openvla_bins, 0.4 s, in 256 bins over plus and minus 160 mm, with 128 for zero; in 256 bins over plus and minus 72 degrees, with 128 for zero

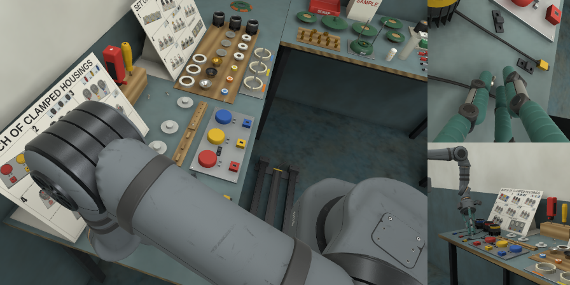R -68 170 744, 33 7 94, 52 -84 -12, 19. Base. Camera 1521, 10 -62 -78

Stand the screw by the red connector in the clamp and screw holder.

127 133 134 128 128 128 38 128 128 128
